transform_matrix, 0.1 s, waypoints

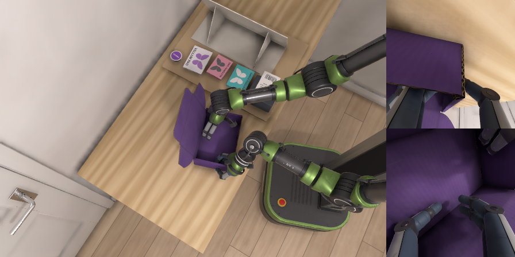R 618 -8 831, 21 48 -86, 32 79 52, 31, tips 0 -26 145, 12 23 147, -12 23 147. L 558 128 836, 50 -4 -86, -4 100 -7, 3, tips 0 13 143, 12 -6 142, -12 -8 144. Base. Camera 603 439 2144, 6 -33 -94, -98 -18 0
right matrix: -0.923 0.323 0.207 0.618 0.384 0.792 0.475 -0.008 -0.011 0.518 -0.855 0.831; gripper: 0.031; thumb: 0.000 -0.026 0.145; index: 0.012 0.023 0.147; middle: -0.012 0.023 0.147
left matrix: -0.862 -0.041 0.505 0.558 -0.068 0.997 -0.037 0.128 -0.502 -0.066 -0.862 0.836; gripper: 0.003; thumb: 0.000 0.013 0.143; index: 0.012 -0.006 0.142; middle: -0.012 -0.008 0.144
base: 0.000 0.000 0.000

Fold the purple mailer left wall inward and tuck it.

right matrix: -0.916 0.339 0.213 0.615 0.400 0.774 0.491 -0.006 0.002 0.535 -0.845 0.821; gripper: 0.046; thumb: 0.000 -0.040 0.149
left matrix: -0.862 -0.040 0.506 0.560 -0.074 0.996 -0.047 0.127 -0.502 -0.078 -0.861 0.835; gripper: 0.000; thumb: 0.000 -0.013 0.129; index: 0.012 0.003 0.138; middle: -0.012 0.012 0.133
base: 0.000 -0.001 0.001
